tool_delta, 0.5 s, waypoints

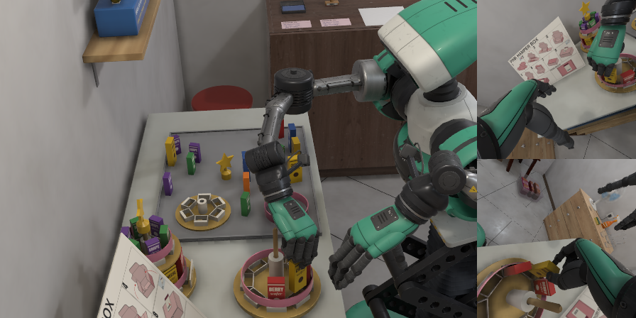R 66 875 894, -14 98 -14, 68 0 -74, 5, tips 19 32 125, 19 61 125, 6 44 74, -10 40 66, -21 39 60. L 178 749 740, 0 100 0, 99 0 14, 96, tips 15 12 123, 21 -106 124, 4 -106 125, -13 -107 122, -28 -104 102. Base. Camera 1009, -3 57 82, 100 6 0

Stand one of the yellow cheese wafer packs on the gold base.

R502500514502503503495t500506499i499495498m500500500r500500499l499500500 L501500500500500500500 B500499500
